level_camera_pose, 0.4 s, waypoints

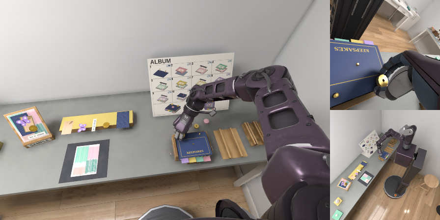R 78 644 332, 0 100 0, -65 0 -76, 27, tips 12 20 104, 20 59 105, 5 59 105, -8 34 56, -18 32 49. Base. Camera 1576, 0 81 59, 100 0 0
R519661333500600500435500424027t500500500i500500500m500500500r500500500l500500500 B500500500

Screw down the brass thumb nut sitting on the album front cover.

R519661333500600500460500408017t500506499i500495499m500497499r500500499
